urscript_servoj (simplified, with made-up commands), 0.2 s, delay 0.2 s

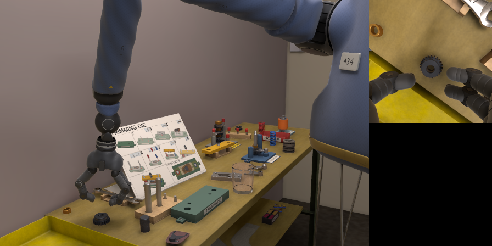R joints 109 -4 137 110 39 -4 14, 665 -534 69, 12 -6 -99, -90 41 -14, 46, tips 0 -35 159, 15 34 160, -15 34 160. Torso joints 874. Base. Camera 872 622 573, -39 -90 -22, -92 40 -3
servoj([1.9013, -0.0639, 2.3958, 1.9204, 0.6767, -0.0658, 0.2509])
rq_move(178)
set_thumb([0.000, -0.035, 0.159])
set_index([0.015, 0.034, 0.160])
set_middle([-0.015, 0.034, 0.160])
set_torso([0.874])
set_base([0.000, 0.000, 0.0000])

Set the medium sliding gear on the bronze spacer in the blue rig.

servoj([1.7575, -0.0982, 2.2833, 1.7751, 0.8503, 0.0452, 0.3674])
rq_move(184)
set_thumb([0.000, -0.032, 0.159])
set_index([0.015, 0.030, 0.160])
set_middle([-0.015, 0.030, 0.160])
set_torso([0.870])
set_base([0.000, 0.000, -0.0001])
